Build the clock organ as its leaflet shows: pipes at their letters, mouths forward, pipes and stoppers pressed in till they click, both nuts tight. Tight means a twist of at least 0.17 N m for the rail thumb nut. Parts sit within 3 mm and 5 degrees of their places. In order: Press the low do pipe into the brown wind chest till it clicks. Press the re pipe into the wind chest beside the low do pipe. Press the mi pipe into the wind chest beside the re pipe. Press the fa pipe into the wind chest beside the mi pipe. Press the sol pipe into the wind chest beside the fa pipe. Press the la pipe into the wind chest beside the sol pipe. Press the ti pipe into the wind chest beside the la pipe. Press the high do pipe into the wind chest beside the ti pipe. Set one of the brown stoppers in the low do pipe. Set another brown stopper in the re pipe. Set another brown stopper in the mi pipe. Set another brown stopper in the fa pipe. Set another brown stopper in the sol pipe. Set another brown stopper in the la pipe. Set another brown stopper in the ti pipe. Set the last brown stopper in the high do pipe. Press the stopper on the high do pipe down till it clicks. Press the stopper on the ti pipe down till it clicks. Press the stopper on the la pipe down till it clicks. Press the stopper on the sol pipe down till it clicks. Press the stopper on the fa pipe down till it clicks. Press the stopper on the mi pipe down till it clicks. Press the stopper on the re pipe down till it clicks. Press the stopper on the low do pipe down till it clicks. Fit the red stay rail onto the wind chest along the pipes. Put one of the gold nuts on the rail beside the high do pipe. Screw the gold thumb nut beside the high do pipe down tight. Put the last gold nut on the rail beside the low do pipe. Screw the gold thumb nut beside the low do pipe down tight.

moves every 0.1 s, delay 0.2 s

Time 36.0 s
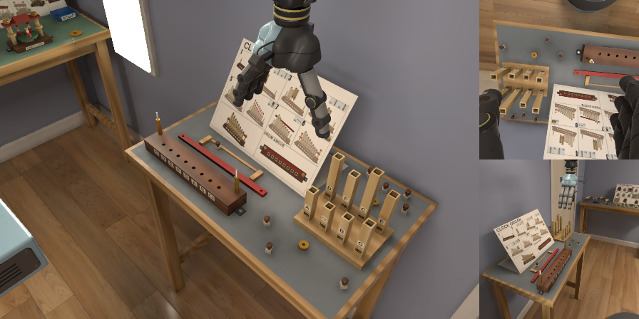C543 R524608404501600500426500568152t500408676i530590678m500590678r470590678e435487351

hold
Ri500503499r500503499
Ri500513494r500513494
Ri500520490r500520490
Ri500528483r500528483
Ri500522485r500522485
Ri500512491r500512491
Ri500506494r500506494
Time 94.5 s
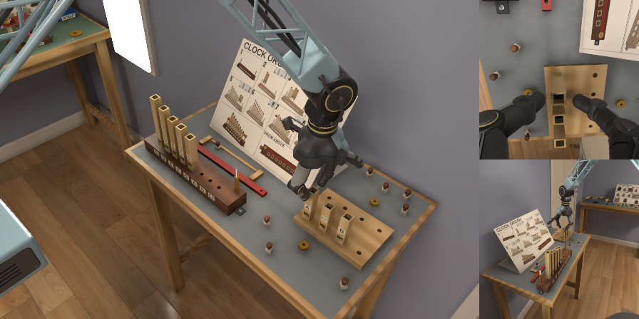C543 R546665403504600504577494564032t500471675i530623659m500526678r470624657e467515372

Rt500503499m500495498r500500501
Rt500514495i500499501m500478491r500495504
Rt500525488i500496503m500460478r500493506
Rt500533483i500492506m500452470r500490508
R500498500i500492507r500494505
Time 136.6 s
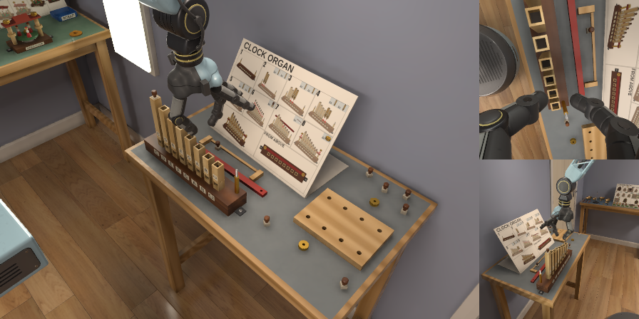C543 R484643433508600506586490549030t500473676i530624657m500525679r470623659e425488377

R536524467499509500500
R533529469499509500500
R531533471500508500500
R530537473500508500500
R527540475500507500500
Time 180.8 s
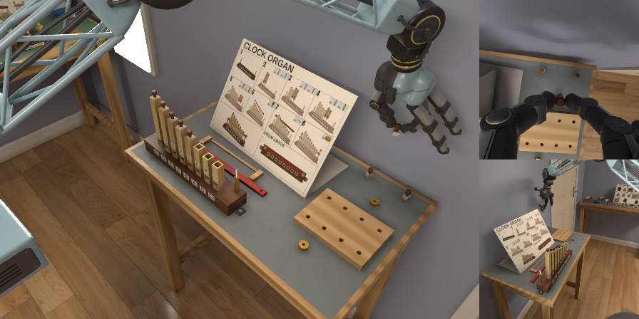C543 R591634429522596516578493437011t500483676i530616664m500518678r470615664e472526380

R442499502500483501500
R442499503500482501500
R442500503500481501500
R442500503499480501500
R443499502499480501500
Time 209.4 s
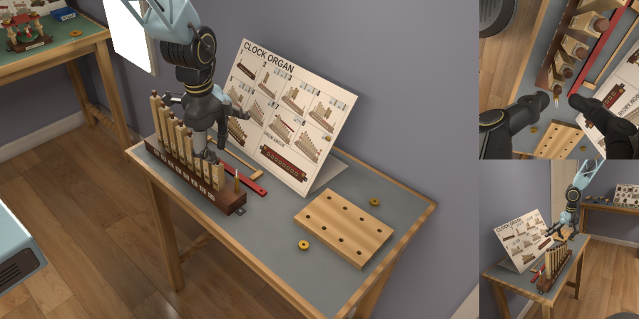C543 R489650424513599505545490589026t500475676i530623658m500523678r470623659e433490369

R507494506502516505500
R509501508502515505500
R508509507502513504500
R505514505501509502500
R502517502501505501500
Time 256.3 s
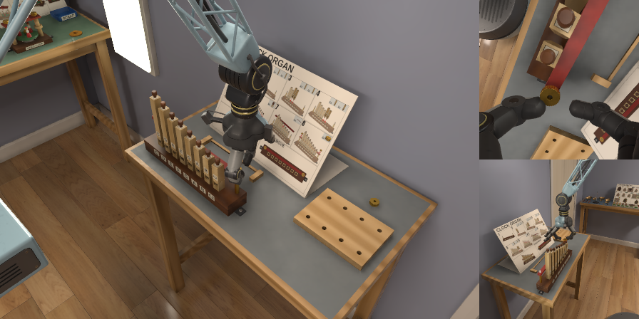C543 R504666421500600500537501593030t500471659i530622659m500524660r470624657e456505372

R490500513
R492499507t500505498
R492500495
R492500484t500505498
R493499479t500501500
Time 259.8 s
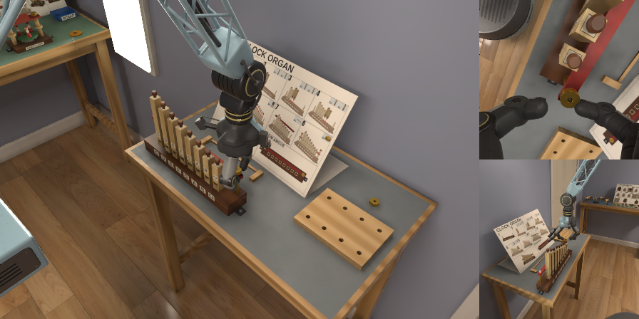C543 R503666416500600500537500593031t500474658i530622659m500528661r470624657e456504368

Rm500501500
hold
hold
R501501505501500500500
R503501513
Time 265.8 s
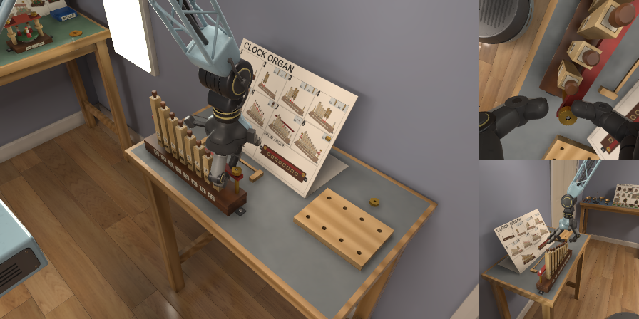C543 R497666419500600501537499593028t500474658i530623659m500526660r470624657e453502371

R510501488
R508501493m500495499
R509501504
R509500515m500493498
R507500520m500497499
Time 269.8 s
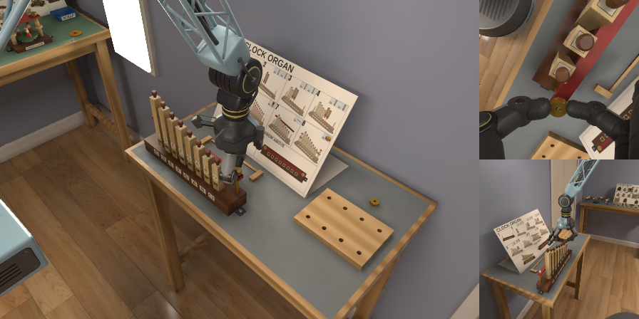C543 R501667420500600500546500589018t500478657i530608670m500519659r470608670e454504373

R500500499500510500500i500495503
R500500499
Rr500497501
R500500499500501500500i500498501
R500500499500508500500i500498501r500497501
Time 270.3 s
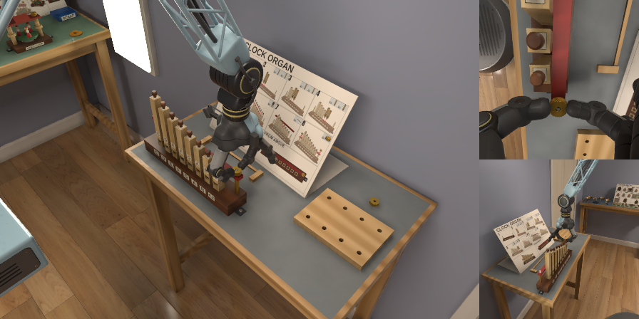C543 R501667420500600500572500569018t500478657i530604673m500519660r470600674e452503377

R501500499500516500500i500498501r500496501
R501500499500521500500
R500500499500521499500i500498501r500498501
R500500499500513499500
R500500499500505500500
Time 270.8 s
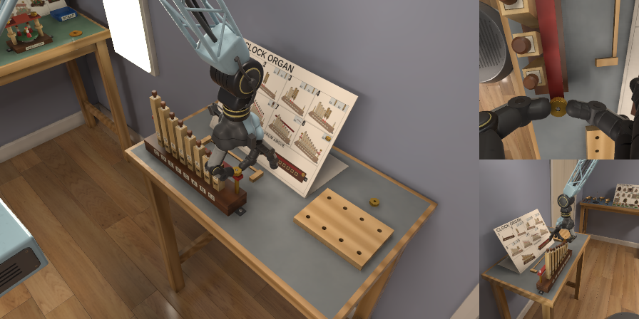C543 R501667420500600500586500551018t500478657i530602674m500519660r470594676e449503380

hold
Ri500498501
Rt500508496i500499500m500486493
R500500499500498500500t500503499m500495498
R500500499500493500500t500499500i500501499m500499500e504501494
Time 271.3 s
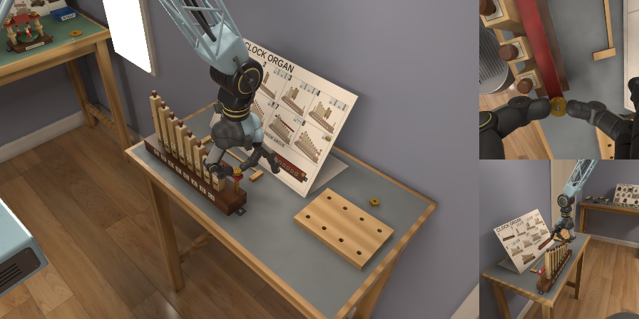C543 R501667420500600500590500544018t500478657i530599675m500519660r470595676e449503380

R500501499500476500500m500501500
R500502499500458500500t500499500i500501500
R500502499501448500500t500499500
R499501500501449500500t500497500m500502500
R500500500500467500500t500496499m500504499
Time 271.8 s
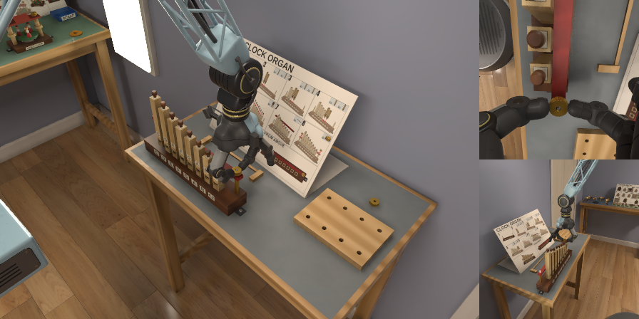C543 R501667420500600500557500582022t500476658i530601674m500521660r470595676e453504374

Rt500496499
R500500501t500499500i500504497r500506497
Ri500514491r500516491
Rt500503501i500524483m500499501r500529481
Rt500506501m500496501
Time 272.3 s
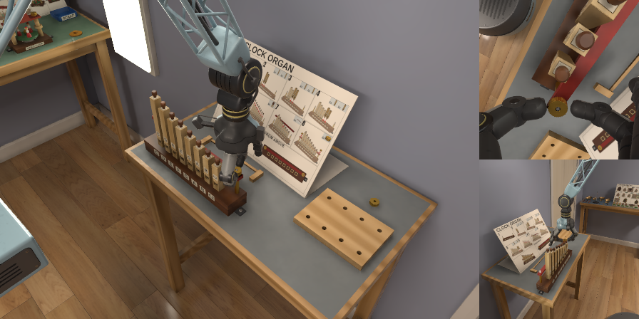C543 R501667420500600500531500595029t500472657i530604672m500525659r470600674e456504371

R499500500501500501500
R499500500501501501500t500499500m500495500
R500500500500503500500m500495500
R500500501500504500500t500502498m500495497
R500500500500504500500t500511495i500497503m500484491r500495504
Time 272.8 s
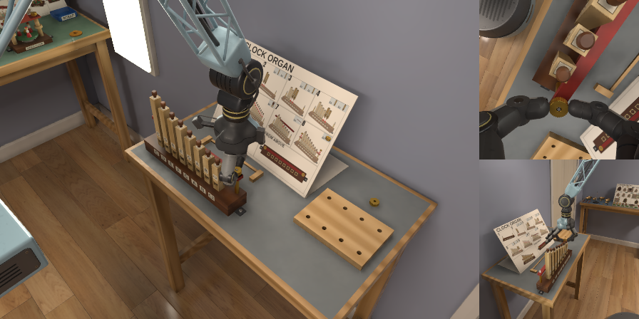C543 R501667420500600500533500595022t500475658i530624657m500520661r470624657e456504370

Rt500515493i500493506m500480487r500493506
Rt500510496i500492506m500485492r500492506
Rt500510496i500492506m500484492r500492506
R500499500500501500500t500508496i500492506m500487494r500492506
R500499500500507500500t500508496i500492505r500492505
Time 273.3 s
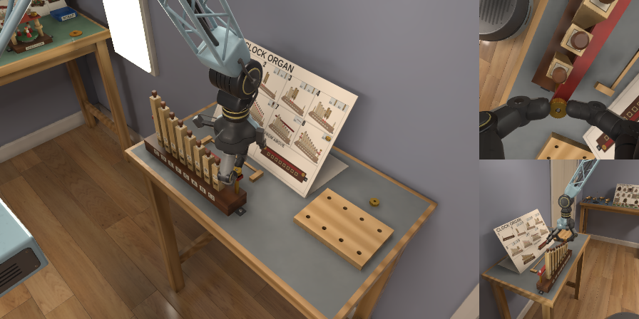C543 R501668420500600500536500593018t500477657i530616664m500518659r470616664e456504371

R500499500500513500500i500492505r500492505
R501500500500517500500i500492505r500492505
R501500499500518500500i500492505r500492505
R501499499500518500500i500492505r500492505
R500499499499518500500t500510495i500493503m500483491r500492504
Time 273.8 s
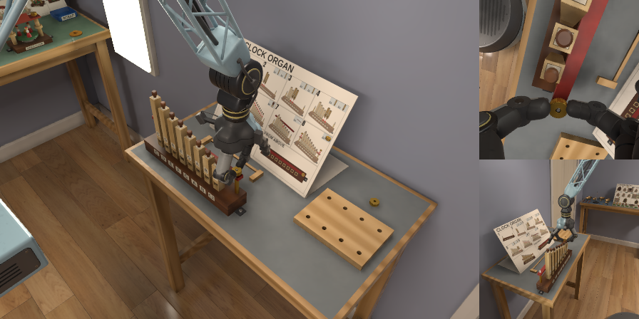C543 R501667420500600501555500583018t500477657i530604672m500519659r470604672e454504373

R501500499499518500500t500512494i500496502m500480489
R501500499500516500500t500514493i500497501m500477487
R501500498500510500500t500515492i500497501m500475485r500498501
R501500498500504500500t500517491m500473483
Rm500471482
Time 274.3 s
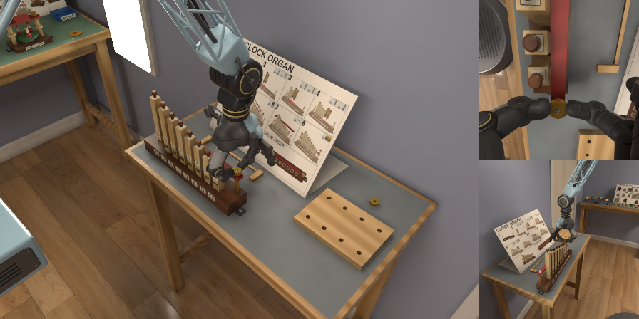C543 R500667420500600500576500565017t500478657i530596676m500518659r470596676e452504377

Rt500517491r500499500
Rt500513493m500478487
R501500498500499500500t500505498m500492497
R501500498500494500500t500499500m500499500r500501500
R501500498501476500500m500500499
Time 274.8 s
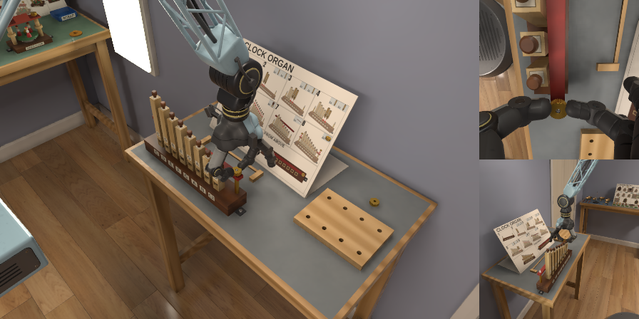C543 R500667420500600500576500565017t500478657i530595676m500518659r470594676e451504378

R501500498501458500500m500500499
R501500498501465500500t500499499m500500499
Rt500497500m500502500
R499500501500497500500t500496500m500503500
Rt500496500
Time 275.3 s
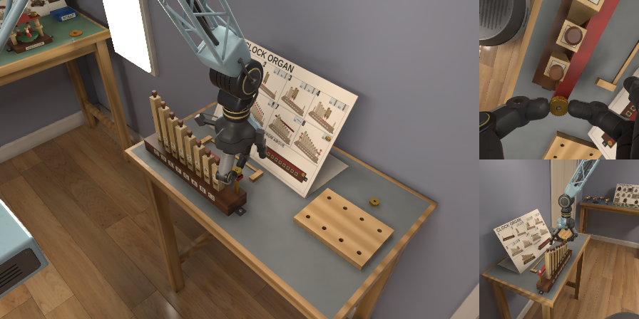C543 R501667420500600501541500591022t500476657i530595676m500521660r470595676e455504372

Rt500502501i500530481m500499500r500528481
R500500500500495500500t500506501m500495500r500529481
R500500500500490500500
Rt500501500m500495500
R501500500500499500500t500502499m500496498r500502499
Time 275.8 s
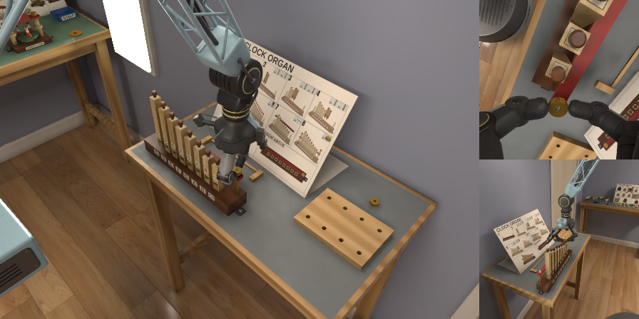C543 R501667420500600500534500594021t500476658i530623659m500520660r470622659e455504371

R500500500500502500500t500509495i500497502m500484491r500496503
R500501500500503500500t500517490i500493506m500474483r500493506
Rt500519489i500492506m500472481r500491508
Rt500519490i500492506m500471482r500493505
Ri500492506r500494504
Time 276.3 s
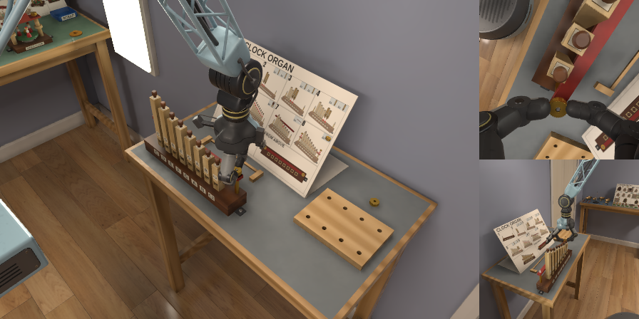C543 R501668420500600500535500594017t500478656i530619662m500518659r470616665e455504371

R500499500500501500500i500492505r500495504
R500499500500507500500i500492505r500493504
R501500500500513500500i500492505r500494504
R501500500500516500500i500492505
R500499500500517500500i500492505r500496502
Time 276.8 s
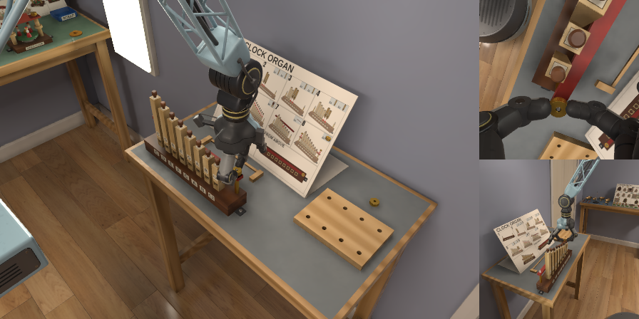C543 R501668420500600500544500590017t500478657i530607670m500518659r470606671e454504372

R500499500500518500500i500493503r500498501e497499504
R501500500500518500500
R501500500500518500500i500497501r500497501
R500500500500517500500i500497501r500497501
R500500500500511500500
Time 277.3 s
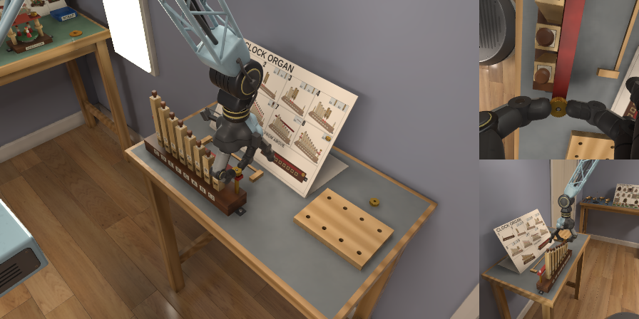C543 R501667420500600500569500572017t500478657i530597675m500518659r470602673e453504375

Rr500496502
hold
R500500500500501500500
Rt500515492m500476486
Rt500506497m500490496r500501500
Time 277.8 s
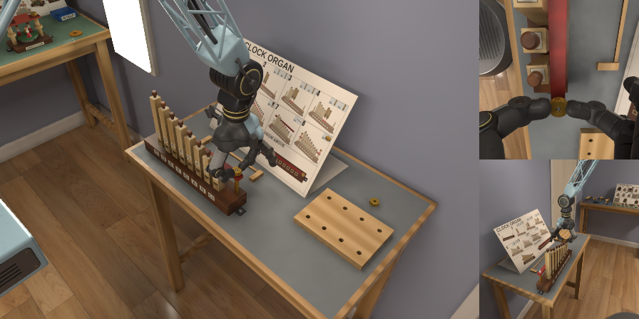C543 R501667420500600500576500565017t500478657i530595676m500518659r470597676e452504376

Rt500499500m500499500r500501499
Rm500499500r500501499
R500500500t500499500m500500499
hold
Rt500498499m500502499
Rt500494501i500509496m500507500r500508496
Rt500491501i500519490m500509500r500517490
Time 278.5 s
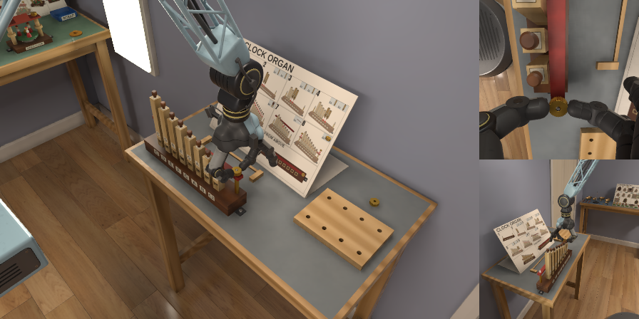C543 R501667420500600500576500565022t500475657i530595676m500521659r470598675e452504376

Rt500494501i500520489r500519488
Rt500498500i500517488m500503500r500516489
Ri500512490r500512491
Ri500509493r500508494
Ri500506495
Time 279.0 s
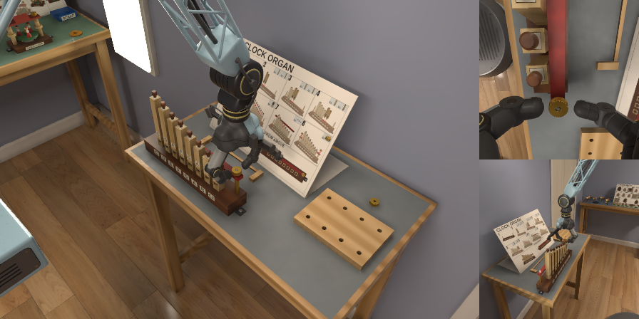C543 R501667420500600500576500565037t500469658i530618662m500529660r470620661e452504376

R500498500
R500488500i500501499r500501499
R501475500
R509462499499503499500r500502498
R519456499498507499500
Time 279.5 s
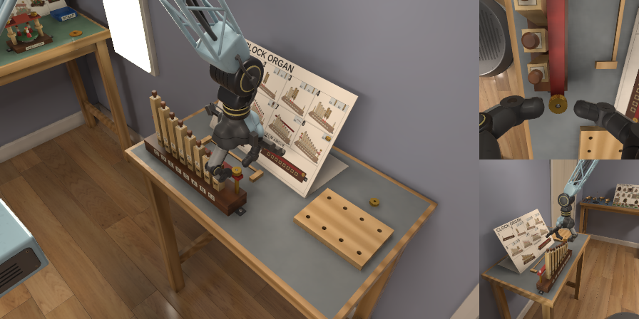C543 R501663420500600500576500565036t500469658i530624657m500529660r470623659e449501375

R529454500498510498500
R535455500497512498500r500503497
R540458499497514498500
R545464499496515497500
R551474499496516497500
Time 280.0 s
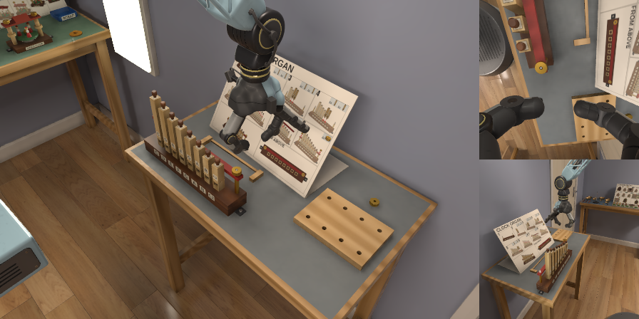C543 R516639419503600496587499550036t500469658i530624657m500529660r470623659e442495372

R554484499495517497500
R557495499495517497500
R558503499495516497500
R558508499495516497500
R558510499495516497500
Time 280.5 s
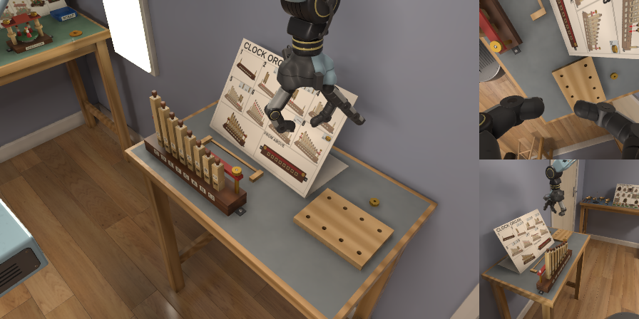C543 R544632418505599487598498522036t500469658i530624657m500529660r470622659e453506380

R557511499496515498500
R556511499496514498500e538550513
R552512498496513498500
R546513499497510498500
R542517500497508499500
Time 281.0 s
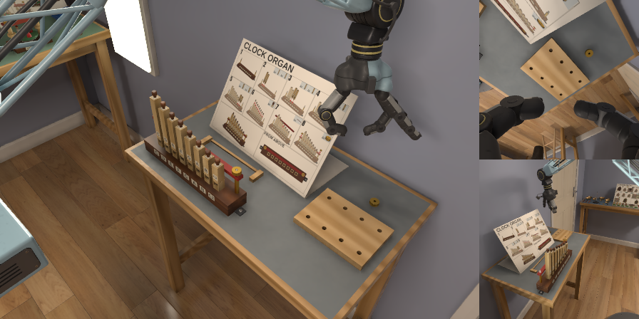C543 R573636417502598479600497494036t500469658i530624657m500529660r470622659e472530389

R537526499498506499500
R533536499499505499500
R523545499
R514552499
R506558500
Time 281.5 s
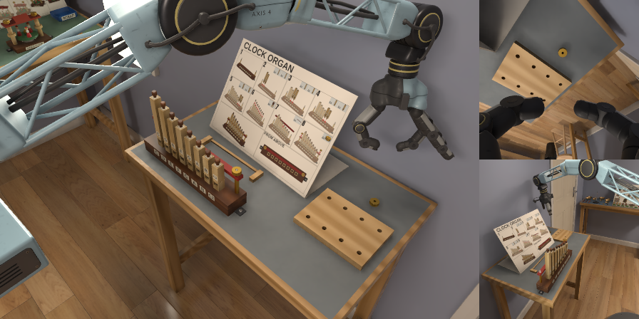C543 R591651417500597475599496484036t500469658i530624657m500529660r470622659e486560391

R502559500
R500557500
R500553500500500499500
R499544500
R499533500
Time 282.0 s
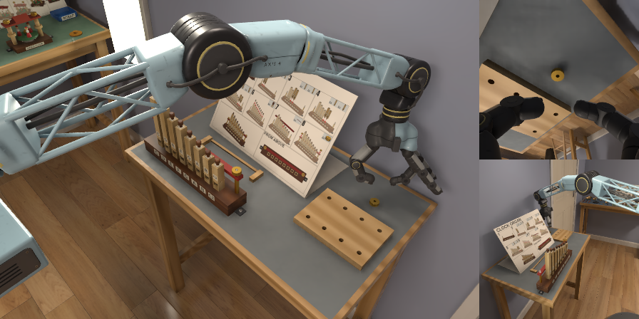C543 R593680417500597475599496484036t500469658i530624657m500529660r470622659e491578393

R499518499
R500507500
hold
hold
R500506500t500501500r500502498
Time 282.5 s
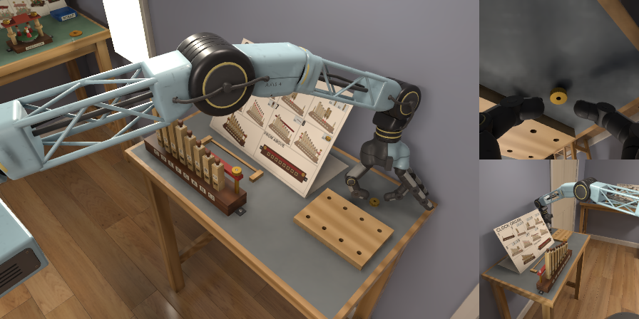C543 R592690417501597475599495484036t500469658i530624657m500529660r470622659e491584393

R500511500t500504500m500496500
R500513500t500505500
R501509500m500496500r500503497
R500504500t500503500m500496500
Rt500502500m500496500
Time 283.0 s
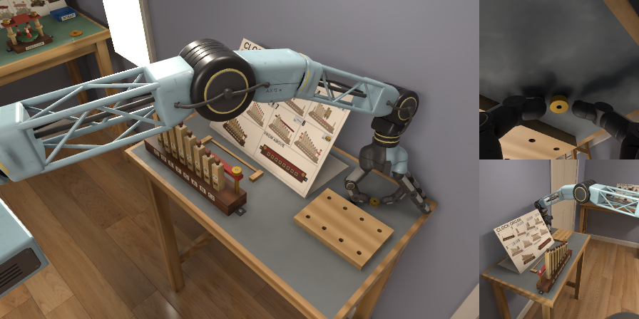C543 R593694417501597475599495484029t500473658i530624657m500525659r470621660e492587393

Rt500502500m500496500
Rt500503500m500496500
Rt500503500m500496500
R500499500t500500501m500501500
R500492500t500500499i500499501m500498499r500503497
R499483499t500502498i500493506m500495497r500499501
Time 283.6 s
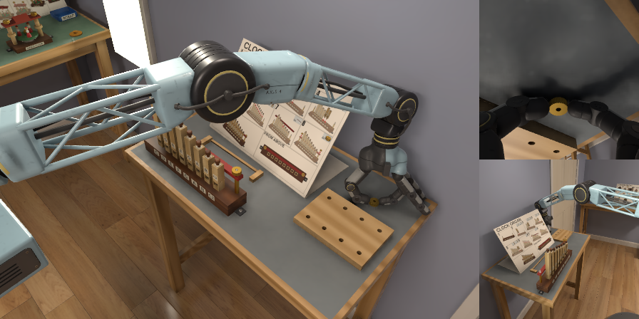C543 R592694417501597475599495484021t500476658i530624657m500520660r470621660e492587393

R494471495r500495504
R487464490t500503498i500492506m500494498r500492506
R480461485t500503499i500492506m500495499r500492506e485439502
R475462481i500492506r500492506e478440509
R472461480i500492505r500492505e474441508
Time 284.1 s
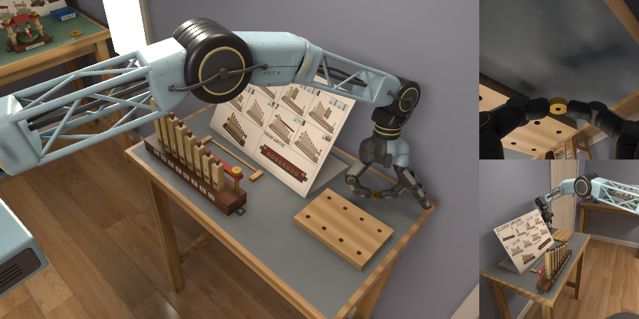C543 R589682414501597476599495484020t500476657i530616664m500519659r470614666e488567393

R470458478t500504499i500492505m500495498r500495503
R468456478i500492505m500494498
R466457480i500492505r500496502
R462461489i500492505r500495503
R457465499
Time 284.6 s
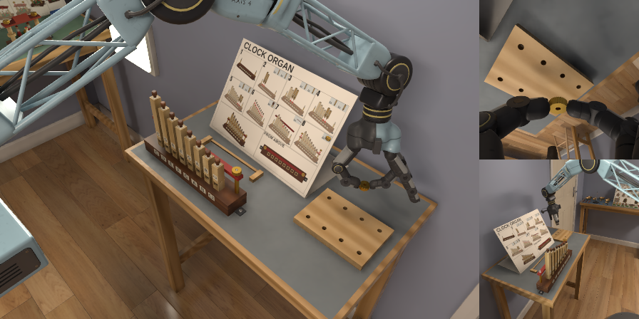C543 R574662403502597476599494484019t500477658i530605672m500519660r470606671e474536393

R454471510r500496502
R452478519499499501500
R452485526499497501500
R453489531499494501500i500500499m500494497r500498501
R453490533500492502500
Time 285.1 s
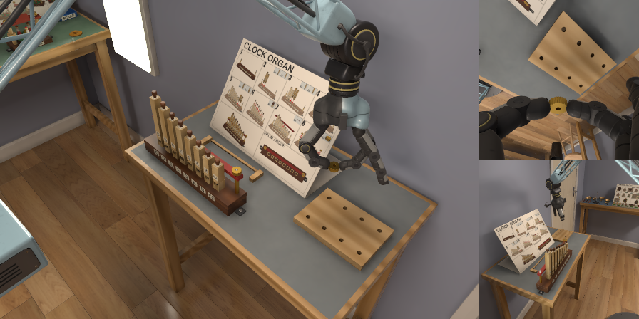C543 R551647406502597476599494485019t500477658i530598676m500519660r470600675e455516395

R454491533500490502500
R454491533500490501500i500497501r500498500
R453492533500489501500
R453491533500488501500r500498500
R454491532500488501500r500498501
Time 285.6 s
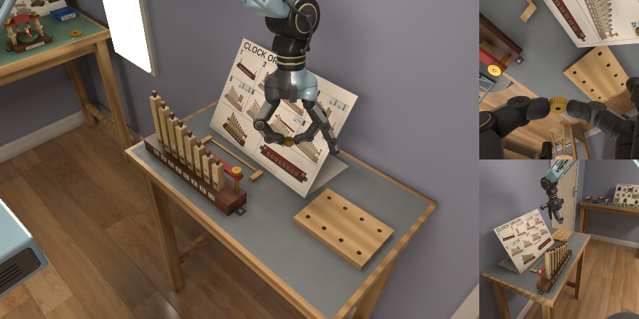C543 R527642423505597476600495501019t500477658i530596675m500519660r470597675e439505398

R454491532499488501500
R453492532499487502500
R453491532500487502500
R454491531500487501500
R453491532500487501500
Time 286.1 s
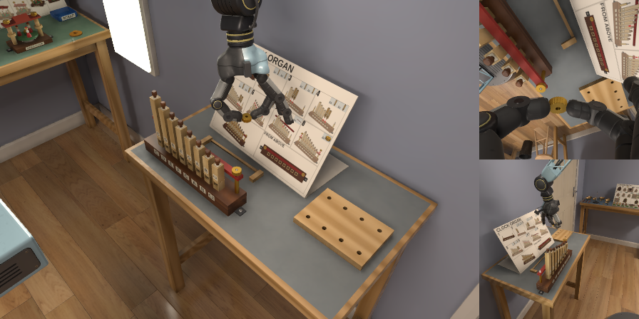C543 R502638440509597477597497524019t500477658i530595676m500519660r470595676e424498399

R453492532500486501500
R454492532500486501500
R454491531500486501500
R454491532499487501500
R454491532499487501500
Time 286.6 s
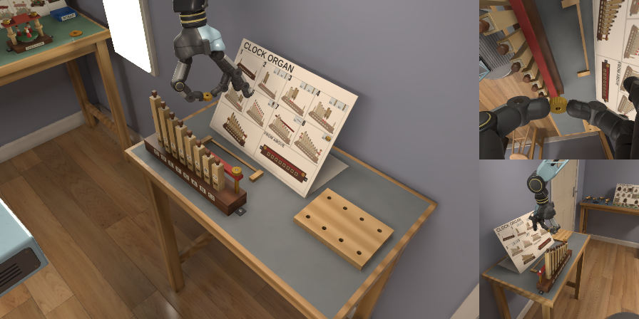C543 R478633456514597480588497547019t500477658i530595676m500519660r470595676e412494400

R453493532500487501500
R453494532500487501500
R455502530500488501500
R457512528500488501500
R467529520500489501500
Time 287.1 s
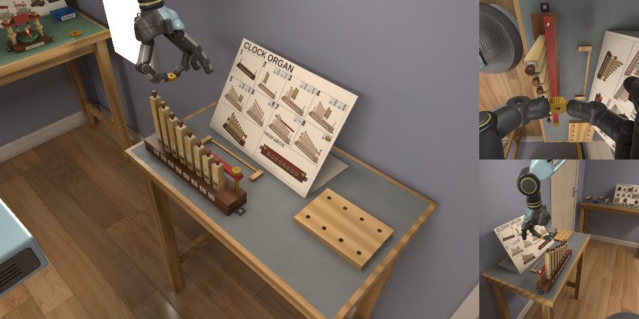C543 R454629473517597483574499567019t500477658i530595676m500519660r470595676e403493403

R480544510500490501500
R493552501500491501500e509519524
R499552497500492501500e511519523
R501544496500493500500e509517520
R500534498501495500500e505514516
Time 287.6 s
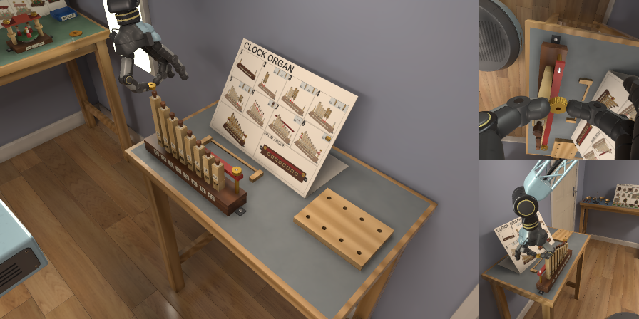C543 R442649480519597485561500579019t500477658i530595676m500519660r470595676e404501415

R500520499501497500500
R501508499
hold
R500499499
hold
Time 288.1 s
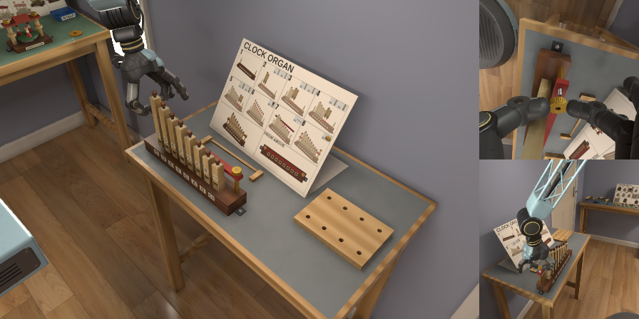C543 R442661480520597487556500583019t500477658i530595676m500519660r470595676e405505419

R499500501499500498500
R498500504498500495500
R497501505498500495500
R498502502499500497500
R501504499
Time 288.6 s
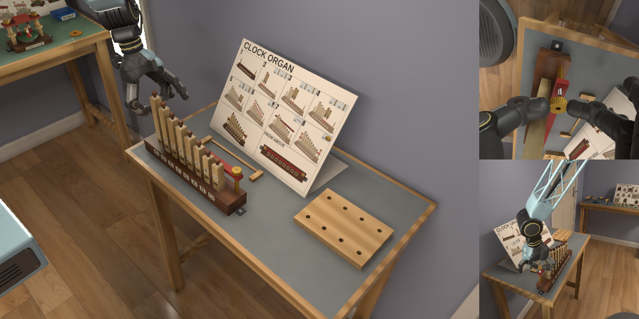C543 R442661481524596485556499583019t500477658i530595676m500519660r470595676e401506422

R500505499
R499506500
R499506500
R500505500
R501504500
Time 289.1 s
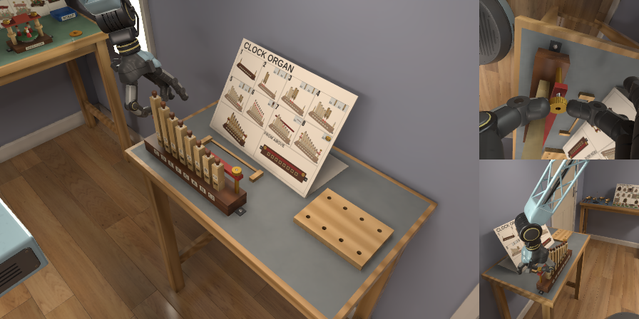C543 R442664481525595485556499583019t500477658i530595676m500519660r470595676e401508423

R502504500500516500500
R503503500499539500500t500503500
R502501501499554500500t500503499i500501500r500501499
R502500501500558500500
R503499500500558500500r500501500
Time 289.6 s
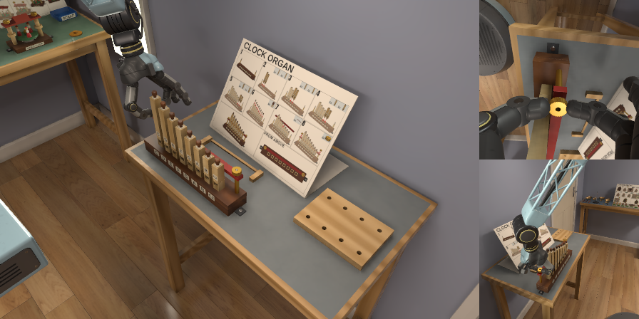C543 R442665481518595476581499559019t500476658i530595676m500519659r470595676e402513428

R503500499500557500500t500504498i500499500
R502500500500541500500r500499501
R501500500500519500500
hold
hold
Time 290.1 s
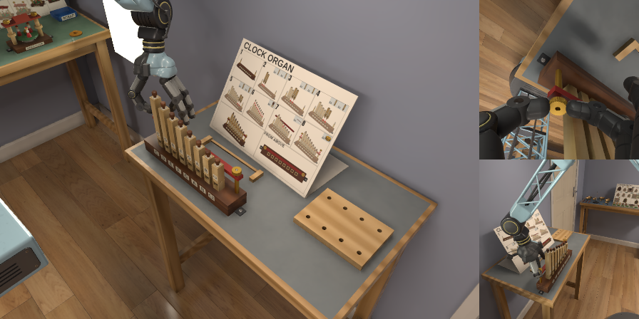C543 R443665481493595471596499473018t500477658i530594676m500518659r470595676e406518431

R500495500
R500490500i500501500r500500499
R500488500t500502500i500505498m500497499r500505498
R500490499500496500500i500509496r500509495
R499494500500477500500i500510495r500511494
